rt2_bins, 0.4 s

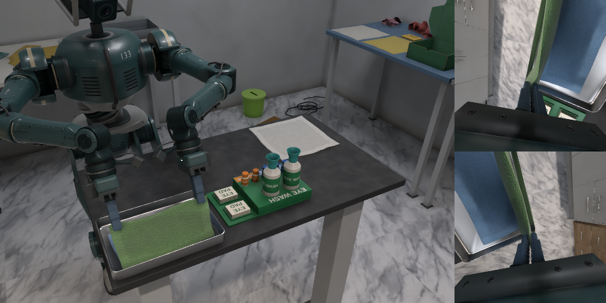R 652 -131 927, 42 0 -91, 91 -1 42, 6. L 654 83 927, 43 0 -90, -90 2 -43, 4. Base. Camera 1397 -206 1575, -76 37 -54, 45 89 -1

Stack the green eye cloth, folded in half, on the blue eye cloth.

0 115 128 120 127 129 128 239 115 129 120 128 128 128 255 128 128 128
